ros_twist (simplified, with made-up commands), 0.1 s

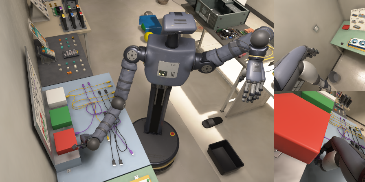R 474 -484 47, 5 -23 -97, -89 -46 6, 2, tips 15 36 124, 16 60 126, 7 45 63, -10 43 56, -22 42 51. L 450 303 704, 0 0 -100, -100 0 0, 96, tips 15 12 123, 21 -106 124, 4 -106 125, -13 -107 122, -28 -104 102. Base. Camera 1191 -116 1423, -67 -4 -74, -11 99 5

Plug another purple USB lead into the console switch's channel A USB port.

right_twist: {linear: {x: 0.006, y: -0.002, z: 0.009}, angular: {x: 0.18, y: 0.10, z: -0.10}}
right_gripper: {position: 0.000}
right_thumb: {thumb_x: 0.000, thumb_y: 0.000, thumb_z: 0.000}
right_index: {index_x: 0.000, index_y: 0.000, index_z: 0.000}
right_middle: {middle_x: 0.000, middle_y: 0.000, middle_z: 0.000}
right_ring: {ring_x: 0.000, ring_y: 0.000, ring_z: 0.000}
right_little: {little_x: 0.000, little_y: 0.000, little_z: 0.000}
left_twist: {linear: {x: 0.000, y: 0.000, z: 0.000}, angular: {x: 0.00, y: 0.00, z: 0.00}}
left_gripper: {position: 0.096}
left_thumb: {thumb_x: 0.000, thumb_y: 0.000, thumb_z: 0.000}
left_index: {index_x: 0.000, index_y: 0.000, index_z: 0.000}
left_middle: {middle_x: 0.000, middle_y: 0.000, middle_z: 0.000}
left_ring: {ring_x: 0.000, ring_y: 0.000, ring_z: 0.000}
left_little: {little_x: 0.000, little_y: 0.000, little_z: 0.000}
cmd_vel: {linear: {x: 0.000, y: 0.000}, angular: {z: 0.00}}
